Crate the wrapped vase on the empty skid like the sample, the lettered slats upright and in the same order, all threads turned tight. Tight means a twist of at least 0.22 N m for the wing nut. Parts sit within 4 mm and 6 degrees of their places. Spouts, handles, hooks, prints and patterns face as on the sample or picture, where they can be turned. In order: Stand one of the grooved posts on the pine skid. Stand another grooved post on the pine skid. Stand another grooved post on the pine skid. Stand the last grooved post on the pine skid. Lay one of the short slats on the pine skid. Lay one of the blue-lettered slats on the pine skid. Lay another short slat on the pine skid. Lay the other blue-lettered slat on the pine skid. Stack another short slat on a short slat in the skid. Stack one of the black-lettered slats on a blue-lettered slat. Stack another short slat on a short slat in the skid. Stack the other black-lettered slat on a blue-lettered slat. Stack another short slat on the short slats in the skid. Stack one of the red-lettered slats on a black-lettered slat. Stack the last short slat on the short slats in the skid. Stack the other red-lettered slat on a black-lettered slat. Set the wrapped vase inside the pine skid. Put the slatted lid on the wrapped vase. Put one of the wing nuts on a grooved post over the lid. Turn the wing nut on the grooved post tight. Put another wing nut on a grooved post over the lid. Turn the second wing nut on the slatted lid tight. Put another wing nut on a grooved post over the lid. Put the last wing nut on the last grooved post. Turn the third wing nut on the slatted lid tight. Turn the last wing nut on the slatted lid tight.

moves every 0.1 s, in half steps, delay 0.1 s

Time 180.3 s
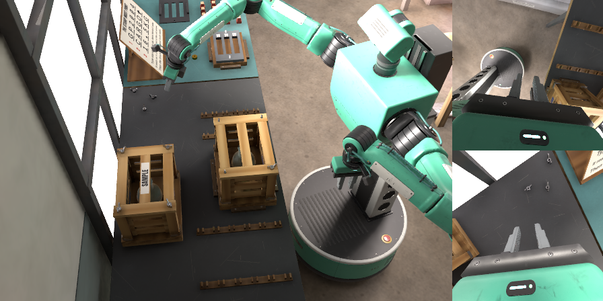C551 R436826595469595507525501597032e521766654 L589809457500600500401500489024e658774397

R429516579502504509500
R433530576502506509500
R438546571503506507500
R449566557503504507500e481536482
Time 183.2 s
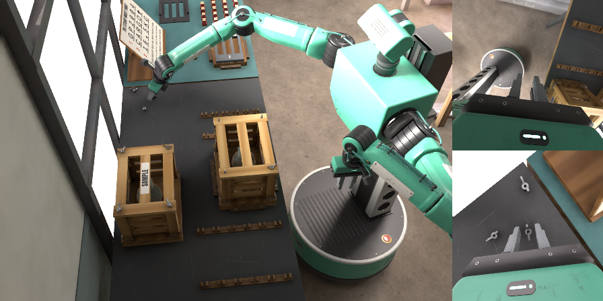C551 R411870624460591514534501594032e515791652 L589809457500600500401500489024e658774397

hold
R502498500
R502498500500500500468
hold
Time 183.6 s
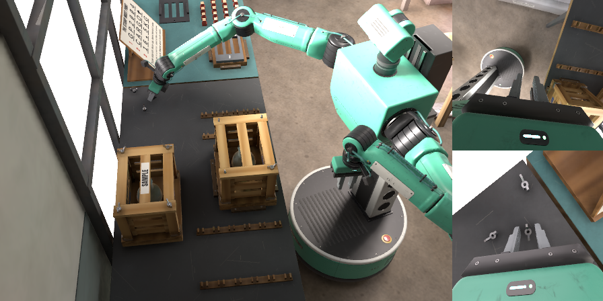C551 R412871624460591514534501594031e515792652 L589809457500600500401500489024e658774397

hold
hold
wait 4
R505478495500496500500
R513458486500490500500
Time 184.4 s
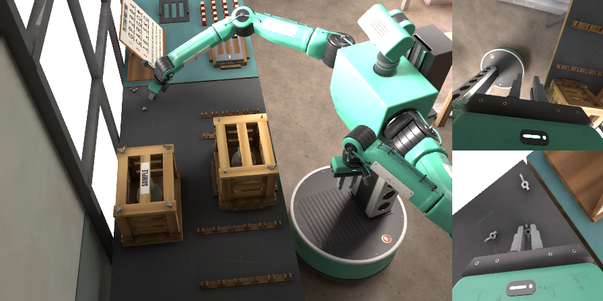C551 R412870624460591514533501594014e515791653 L589809457500600500401500489024e658774397

R534446464500474500500
R555444442500456500500
R566444428500444500500
R569448422500438498500
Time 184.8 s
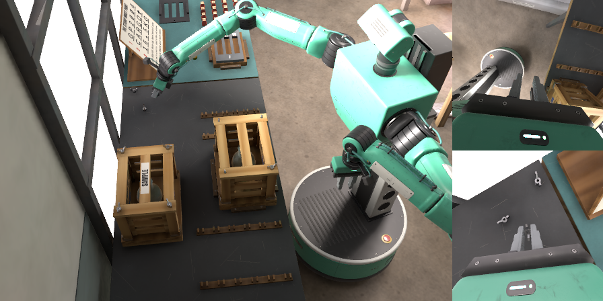C551 R418860616457590506514500599014e519786659 L589809457500600500401500489024e658774397

R570452420500432498500
R570454420498430498500e519484524
R571452423498428500500
R571452425500426500500
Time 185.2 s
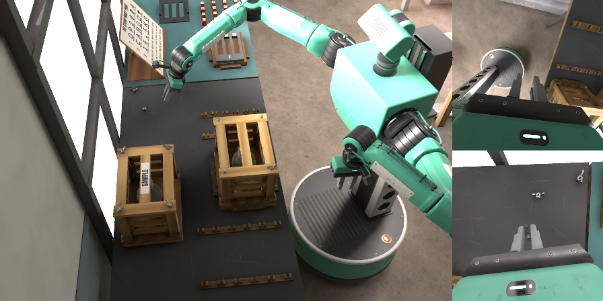C551 R435849597461590483459500591014e526782668 L589809457500600500401500489024e658773397

R570456427500426498500
R568456428498426498500
R569456431498426498500
R569456431500426500500
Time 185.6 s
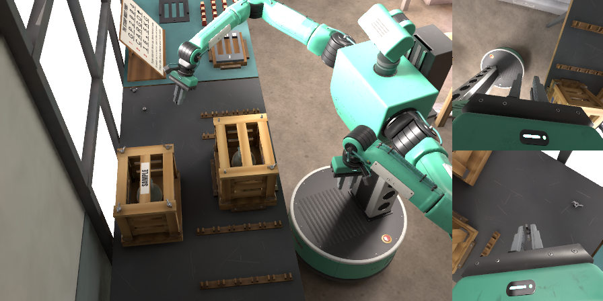C551 R450839581476591465417500556014e526782669 L589809457500600500401500489024e658773397

R571456431500426500500e483488472
R573454431498426498500
R576452430498426498500
R576452430500428500500
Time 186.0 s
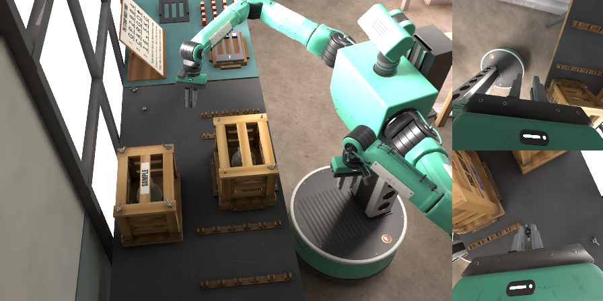C551 R465829566498591458400500503014e522780662 L589809457500600500401500489024e658774397

R576452430500432500500
R575452432500436500500e474478439
R570454437500444498500
R565456442498454498500
